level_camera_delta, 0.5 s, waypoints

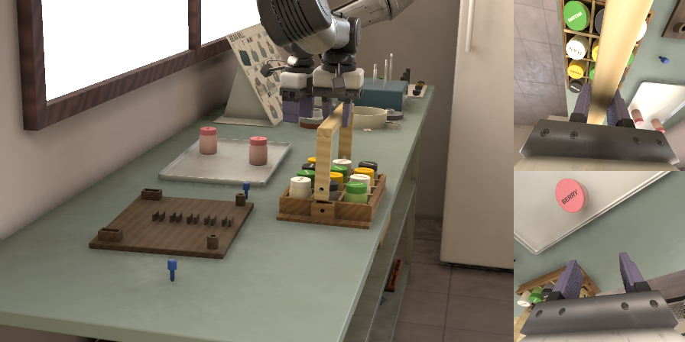R 104 408 1980, 0 100 0, 51 0 86, 60. L 169 359 1704, 1 100 5, -96 0 27, 27. Base. Camera 539, 0 27 96, 100 -2 0

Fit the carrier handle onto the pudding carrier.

R482511474499433500500 L500500500500500500473 B500500500
